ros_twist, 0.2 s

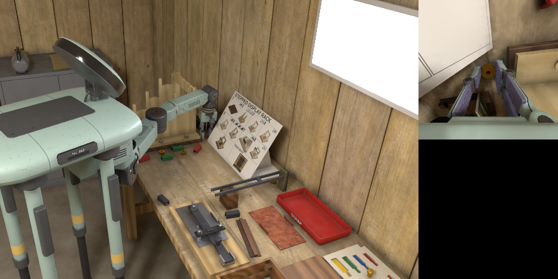R 913 241 23, 6 12 -99, -89 45 0, 28. Base. Camera -455 -1123 1051, 63 61 -48, 71 -70 4

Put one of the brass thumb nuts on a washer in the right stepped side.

twist: {linear: {x: -0.001, y: -0.002, z: 0.059}, angular: {x: 0.00, y: 0.00, z: 0.00}}
gripper: {position: 0.018}
cmd_vel: {linear: {x: 0.000, y: 0.000}, angular: {z: 0.00}}
